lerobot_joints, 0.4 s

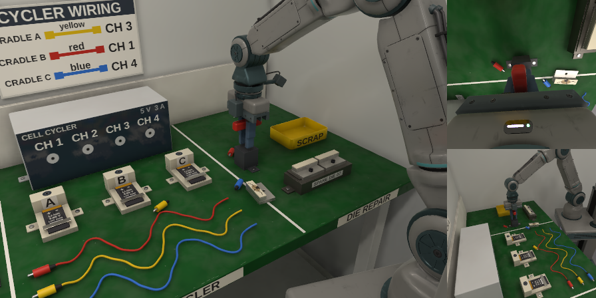R joints -18 23 3 100 0 56 94, 527 181 69, 0 2 -100, -95 -30 -1, 17. Torso joints 366. Camera -254 433 489, 85 -21 -47, -25 -97 -2
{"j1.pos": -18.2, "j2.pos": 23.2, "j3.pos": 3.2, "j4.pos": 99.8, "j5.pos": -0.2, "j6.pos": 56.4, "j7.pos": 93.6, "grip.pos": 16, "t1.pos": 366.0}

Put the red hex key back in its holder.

{"j1.pos": -18.2, "j2.pos": 23.3, "j3.pos": 3.2, "j4.pos": 99.8, "j5.pos": -0.2, "j6.pos": 56.3, "j7.pos": 93.6, "grip.pos": 40, "t1.pos": 366.0}
